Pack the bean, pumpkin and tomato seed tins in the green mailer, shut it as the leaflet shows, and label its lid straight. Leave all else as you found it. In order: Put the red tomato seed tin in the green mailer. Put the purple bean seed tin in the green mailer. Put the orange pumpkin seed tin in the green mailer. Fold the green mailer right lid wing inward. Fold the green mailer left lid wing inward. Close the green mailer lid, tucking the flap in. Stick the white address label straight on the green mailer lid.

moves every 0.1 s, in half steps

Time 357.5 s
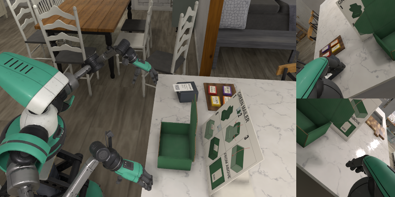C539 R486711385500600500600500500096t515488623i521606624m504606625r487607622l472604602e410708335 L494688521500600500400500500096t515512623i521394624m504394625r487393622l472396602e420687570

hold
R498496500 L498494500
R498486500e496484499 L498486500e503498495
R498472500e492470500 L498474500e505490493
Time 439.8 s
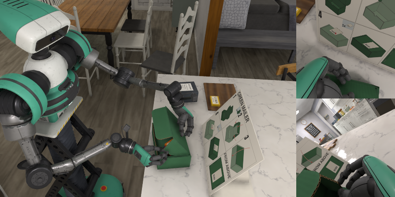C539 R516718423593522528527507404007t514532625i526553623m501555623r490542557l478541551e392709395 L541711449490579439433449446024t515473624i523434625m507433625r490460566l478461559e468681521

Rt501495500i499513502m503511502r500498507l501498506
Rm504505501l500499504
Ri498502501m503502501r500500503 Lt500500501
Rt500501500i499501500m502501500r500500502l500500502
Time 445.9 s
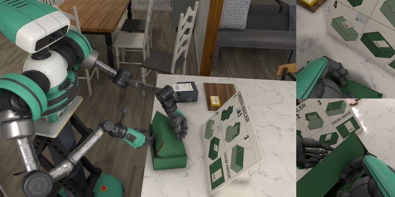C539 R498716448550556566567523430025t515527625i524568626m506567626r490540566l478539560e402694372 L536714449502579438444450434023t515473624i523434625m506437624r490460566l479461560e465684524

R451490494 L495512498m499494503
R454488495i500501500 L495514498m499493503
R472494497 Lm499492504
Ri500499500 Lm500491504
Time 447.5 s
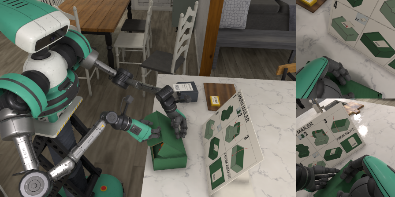C539 R507693438548556568569524432024t515527625i523566626m506567626r490540566l478539560e408684365 L536714449503579438444450434024t515473624i523434625m506436624r490460566l479461560e465684524

R571496496e544498524 Lm500484505
R540510497
R514524498 Lm500485505
R498530496
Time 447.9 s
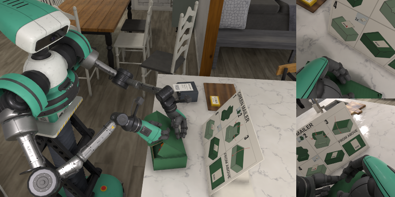C539 R514695438548556568569524432024t515527625i523566626m506567626r490540566l478539560e414684368 L536714449503579438444450434025t515473624i523434625m507433626r490460566l479461560e465684524

R492524497 Lm499486504
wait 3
Lm498488503
hold
R504502500 Lm498489503
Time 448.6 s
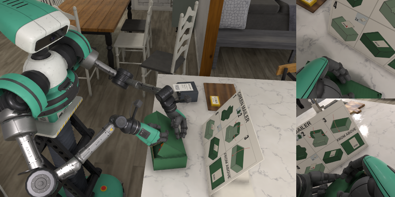C539 R513698437548556568569524431024t515527625i523566626m506567626r490540566l478539560e412685368 L536714449503578438444450434026t515473624i523434625m507432626r490460566l479461560e465684524

hold
hold
L497504512500498504500m498490503
Rr500500501 L497492521
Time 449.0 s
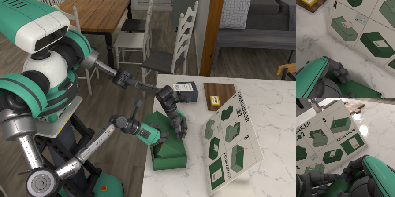C539 R513698437548556567569524431024t515527625i523566626m506567626r490540565l478539560e412685368 L536714449503578438444450434027t515473624i523434625m507430627r490460566l479461560e465684524

L492480526501496502500m498493502
L485470520m499499501
L474468510m501507498
L468474502m501510497
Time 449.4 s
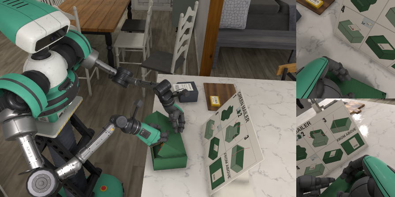C539 R514698437548556567569524431024t515527625i523566626m506567626r490540566l478539560e412685368 L533709453503579438445450433029t515473624i523434625m505425628r490460566l479461560e465685528

L471490498m501508497
L479506498
hold
Rr500501501 L497506499m500501500
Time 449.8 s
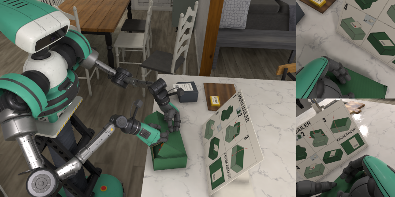C539 R514698437548556567569524431024t515527625i523566626m506567626r490540566l478539560e412685368 L528708453504579438445450433025t515473624i523434625m506433625r490460566l479461560e464687529

hold
L497504499
R498498501
R485488505
R467478511
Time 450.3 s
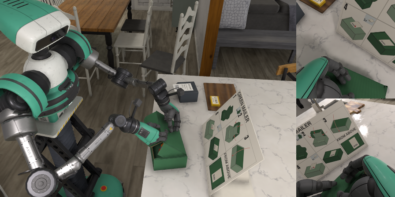C539 R512696438548556567569524431024t515527625i523566626m506567626r490541567l478539560e412685368 L528708453503579438445450433025t515473624i523434625m506434625r490460566l479461560e464687529

R445484519r500500499
R430498525e473506490
R428508531e472510493
R437514531e476512500
